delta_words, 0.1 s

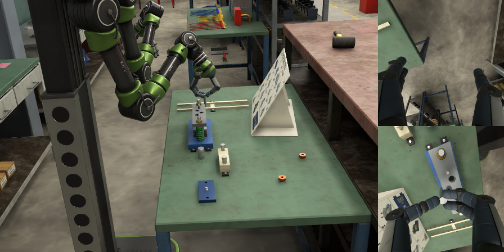R 25 638 1677, -2 100 -1, -96 -2 27, 4, tips 0 -10 129, 12 10 130, -12 11 130. L -269 567 2188, -6 99 15, -91 -12 40, 126, tips 0 75 145, 12 -74 147, -12 -74 147. Base. Camera 822, -3 41 91, 100 6 0

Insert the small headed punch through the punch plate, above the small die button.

R left 30 down 17 away 39 ccw 2 tipleft 1 close 4t500503498i500498499m500496498 L right 0 tipaway 0 B500500500
